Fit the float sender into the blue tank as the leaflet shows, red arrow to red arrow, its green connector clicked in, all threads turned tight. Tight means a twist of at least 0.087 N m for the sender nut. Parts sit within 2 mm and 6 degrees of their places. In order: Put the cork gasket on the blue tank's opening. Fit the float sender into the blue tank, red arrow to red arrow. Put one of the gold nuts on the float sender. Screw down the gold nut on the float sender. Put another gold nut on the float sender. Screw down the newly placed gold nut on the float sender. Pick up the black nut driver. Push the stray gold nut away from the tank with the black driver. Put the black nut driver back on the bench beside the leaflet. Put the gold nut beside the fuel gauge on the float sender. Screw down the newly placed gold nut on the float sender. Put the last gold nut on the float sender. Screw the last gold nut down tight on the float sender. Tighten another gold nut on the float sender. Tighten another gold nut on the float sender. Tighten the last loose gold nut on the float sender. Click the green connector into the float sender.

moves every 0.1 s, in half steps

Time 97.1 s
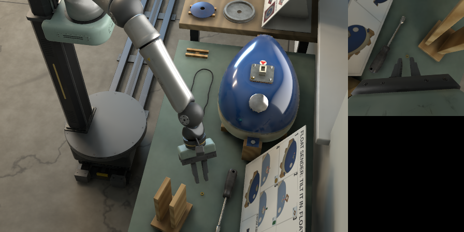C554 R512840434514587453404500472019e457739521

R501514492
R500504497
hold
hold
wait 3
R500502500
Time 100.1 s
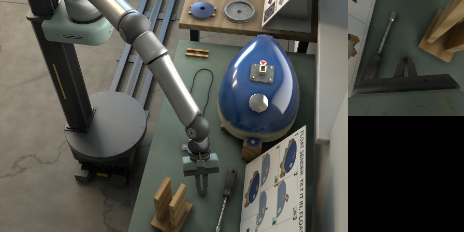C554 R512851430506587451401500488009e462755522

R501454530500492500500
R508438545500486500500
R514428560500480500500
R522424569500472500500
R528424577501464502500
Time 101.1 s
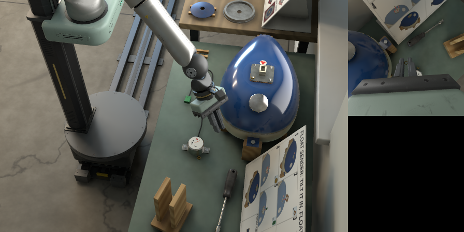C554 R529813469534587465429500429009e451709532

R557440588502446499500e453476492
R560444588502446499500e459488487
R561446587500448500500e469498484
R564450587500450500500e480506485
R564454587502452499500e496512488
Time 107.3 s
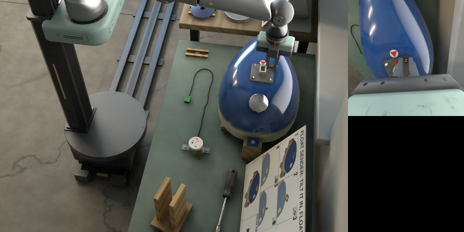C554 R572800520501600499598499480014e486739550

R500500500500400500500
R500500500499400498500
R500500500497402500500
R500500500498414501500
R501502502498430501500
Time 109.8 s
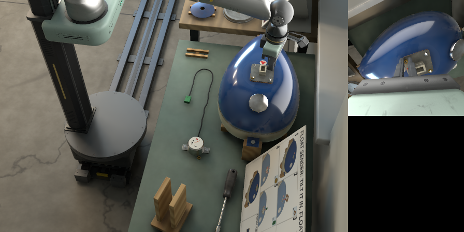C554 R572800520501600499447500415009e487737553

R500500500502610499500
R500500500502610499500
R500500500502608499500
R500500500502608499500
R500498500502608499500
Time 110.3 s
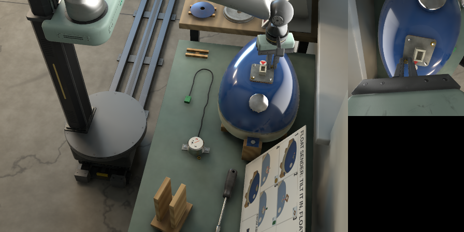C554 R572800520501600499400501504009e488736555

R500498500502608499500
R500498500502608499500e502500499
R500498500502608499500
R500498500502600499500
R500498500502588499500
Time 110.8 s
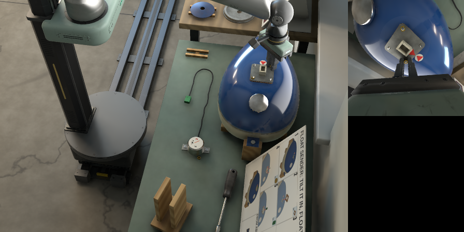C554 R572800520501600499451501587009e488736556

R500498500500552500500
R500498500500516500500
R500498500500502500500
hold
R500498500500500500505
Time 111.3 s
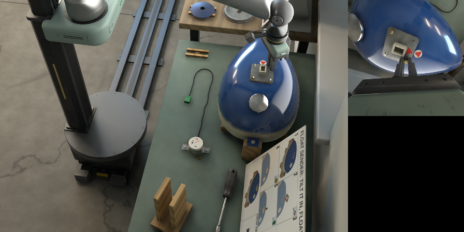C554 R572800520501600500473501596009e489736556

R500498500500502500500
R500500500500498500500
R500502500500458500500
R500502500498414501500
R500502500498394501500
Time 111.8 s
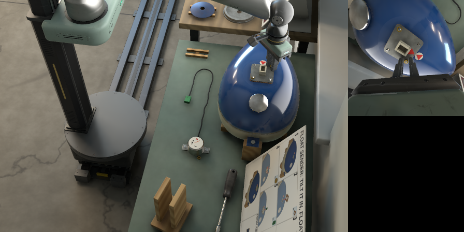C554 R572800520501600499443501582014e488736556

R500500500498388501500
R499498498498386501500
R500498500500384500500
R500502500500384500500
R500500500497386500500
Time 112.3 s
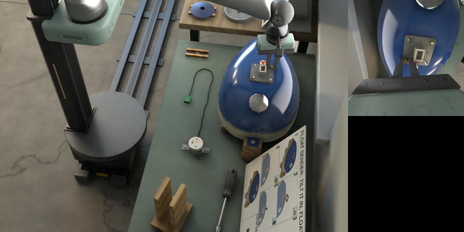C554 R572800520501600500401501487014e488737554

R500500500497386500500
R500500500498384501500e496508488
R499500498498386501500
R500500500498386501500
R500500503498386501500
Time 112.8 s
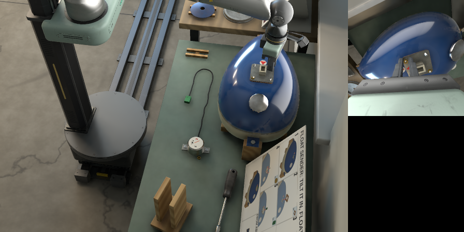C554 R572800520502600499467500406014e487737552

R500502500498386501500
R499500498498384501500
R500500500498384501500
R501500502498386501500
R500500500498386501500
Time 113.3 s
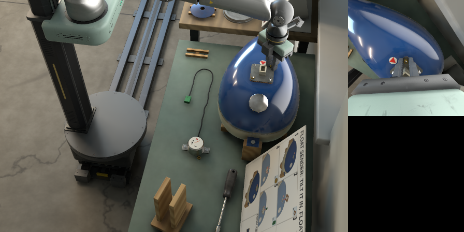C554 R572800520501600499570499428014e487738551

R500500500497384500500
R500500500499386498500
R500498500498386501500
R502500499498386501500
R500500500498398501500e497510492
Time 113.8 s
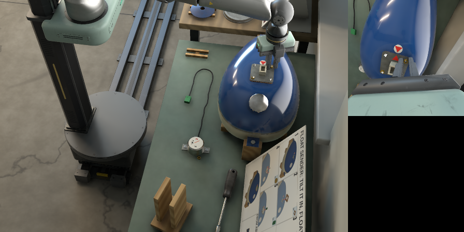C554 R572800520501600499595499530014e486739550

R499502498498414501500
R500502500500440500500
R501500502500466500493
R500498500500492500500
R500500500500516500500
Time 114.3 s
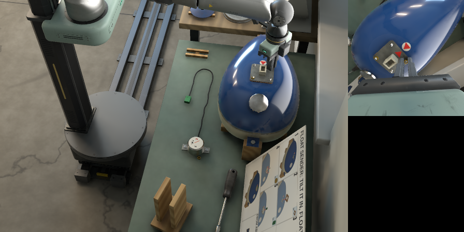C554 R572800520501600499571500570009e486740549

R500500500500554500500
R500500500502588499500
R500500500502604499500
R500500500502612499500
R500500500502614499500
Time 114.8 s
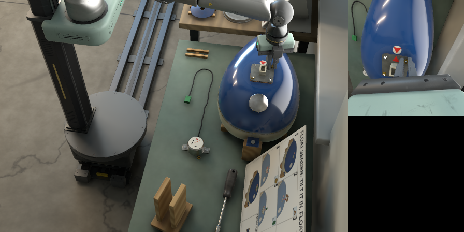C554 R572800520502600499600498497009e486739550

R500498500502614499500
R500498500503616500500
R500498500502614499500
R500498500500614500500e500498500
R500498500502616499500
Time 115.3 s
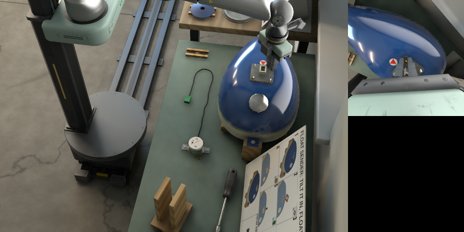C554 R572800520501600499543499410009e486738551

R500498500502616499500
R500498500502614499500
R500498500502614499500
R500498500502616499500
R500498500503616500500
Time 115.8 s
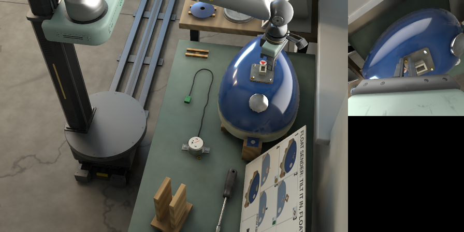C554 R572801520501600499438500422009e487736553

R500498500502616499500
R500498500502614499500
R500498500502614499500
R500498500502616499500
R500498500502616499500
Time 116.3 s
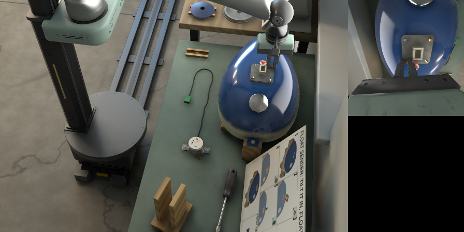C554 R572801520501600499402501521009e488736555

R500498500502614499500e503502500
R500498500502612499500
R500498500502604499500
R500498500500590500500
R500498500500554500500
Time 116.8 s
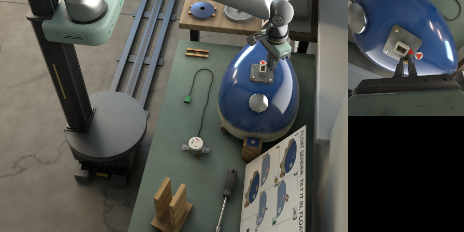C554 R572801520501600499466501594009e488736556

hold
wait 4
R500496500
hold
hold
R500496500500504500505
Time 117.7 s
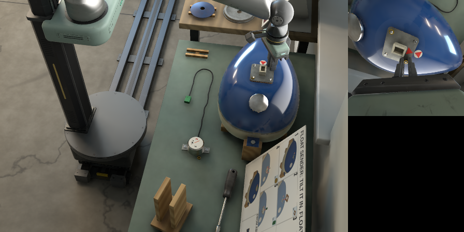C554 R572801520501600499473501596009e489736556

R500496500500498500500
R500498500500458500500
R500502500498414501500
R499502498498394501500
R498500501500388500500
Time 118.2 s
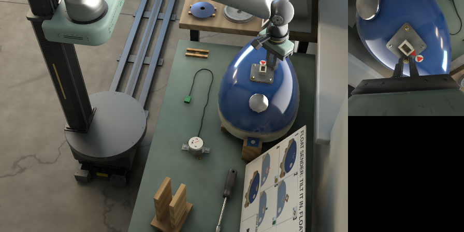C554 R572800520501600499427501569014e488736556

R499502498498386501500
R500500500498384501500
R500500500498384501500
R499500498498384501500
R500500500500386500500e493504488
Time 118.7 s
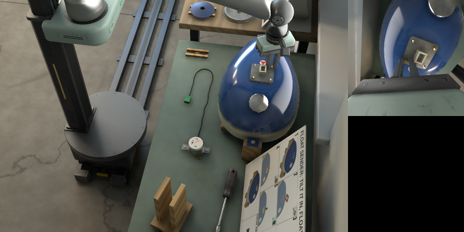C554 R572800520501600499406501466014e488737554

R501500502500386500500
R499500498498386501500
R500502503498384501500
R500500500497384500500
R499500498497386500500
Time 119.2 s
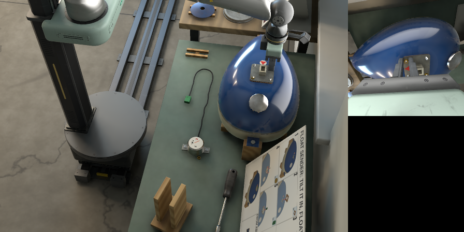C554 R572800520502600499489500401014e487737552

R500500500498386501500
R500500500498384501500
R500500500498384501500
R500500500498386501500
R501500502498386501500
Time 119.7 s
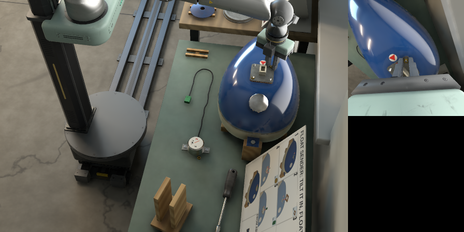C554 R572800520501600499584499445014e486738551

R500498500498386501500e494506492
R500500500500386500500
R502502499500388500500
R500500500497398500500
R500498500497414500500
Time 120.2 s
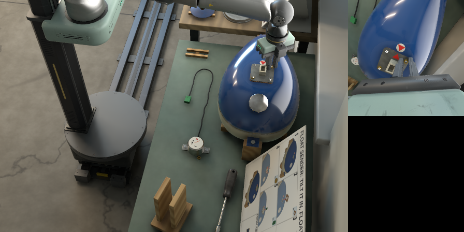C554 R572800520501600499588499547014e486739549

R500500500500440500500
R501502502500466500494
R500500500500490500500
R500498500500516500500
R500498500500554500500
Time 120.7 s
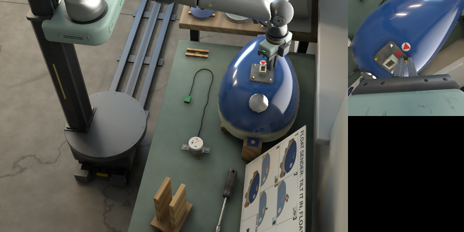C554 R572800520501600499574500567009e486739549

R500498500502588499497
R500498500502606499506
R500498500502612499500
R500498500502614499500
R500498500502614499500e503502500
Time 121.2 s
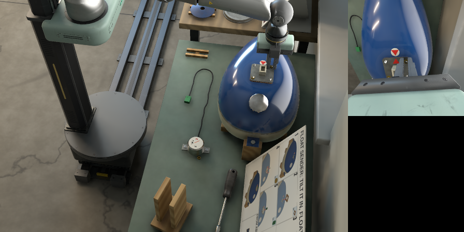C554 R572800520502600499597498475009e486738550

R500498500503614500500
R499498498503614500500
R499498498500614500500
R500498500500616500500
R500498500502616499500
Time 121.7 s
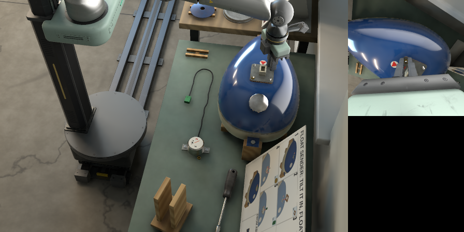C554 R572800520501600499521499402009e487738552

R500498500502614499500
R500498500502614499500
R500498500502616499500
R500498500502616499500e499496498
R500498500503614500500
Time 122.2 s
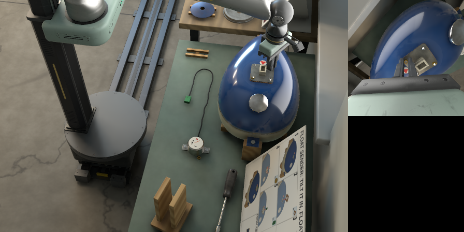C554 R572800520501600499422500437009e487737553

R500498500502614499500
R500498500502616499500
R500498500502616499500
R500498500502614499500
R500498500502614499500
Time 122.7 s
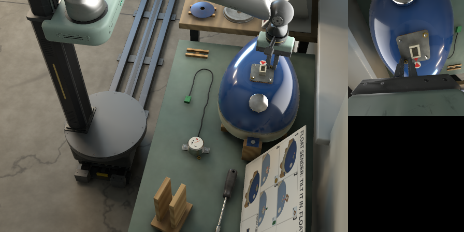C554 R572801520501600500409501542009e488736555

R500498500502614499500
R500498500500604500500
R500498500500588500500
R500498500500554500500
hold
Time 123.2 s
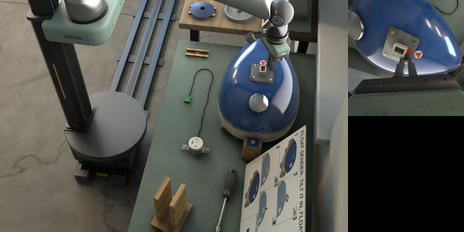C554 R572801520501600499472501596009e489736557

hold
hold
R500498500500502500510
R500498500500498500505
R500500500500458500500
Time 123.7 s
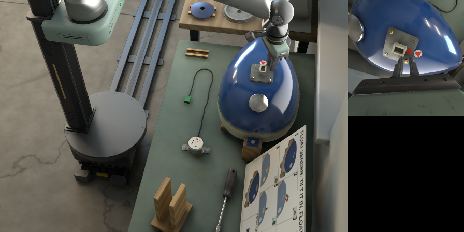C554 R572800520501600499472501596014e489736557

R500502500500414500500
R500502500500394500500
R500500500498388501500
R500500500498386501500e491502489
R500500500498384501500
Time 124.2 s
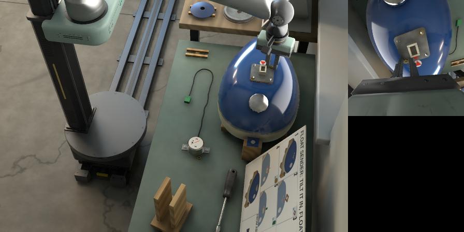C554 R572800520501600499405501531014e488736555

R499500498498384501500
R500500500498386501500
R500498500500386500500
R500500500500386500500
R498502501498384501500
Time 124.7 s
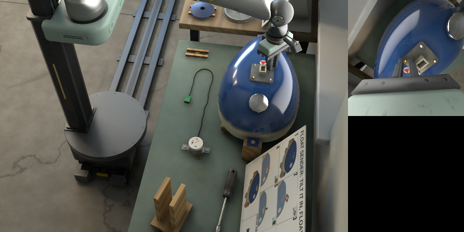C554 R572800520502600500429501429014e487737553

R498502501498384501500
R500500500498386501500
R500500500498386501500
R500500500497384500500
R500500500499386498500
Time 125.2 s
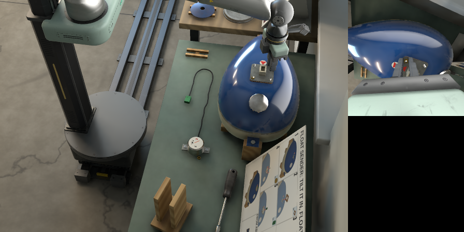C554 R572800520501600499532499405014e486737552

R500498500498386501500e498512491
R500500500498384501500
R502500499498384501500
R500498500498386501500
R501502502498386501500
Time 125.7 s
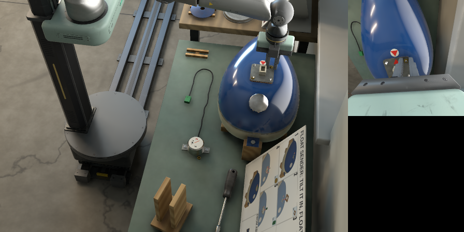C554 R572800520501600500599499487014e486739550

R499500498497388500500
R500500500500398500500
R501500502500414500500
R501502502500440500500
R499498498500466500494
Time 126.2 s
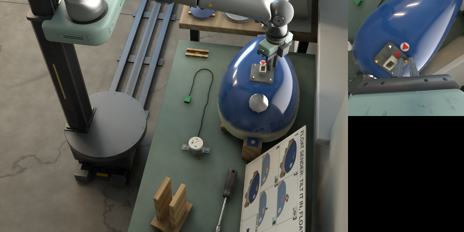C554 R572800520501600500574499567014e486740549

R500500500500490500500
R500502500500516500500
R500500500500554500500
R500500500500588500497
R500500500500606500506
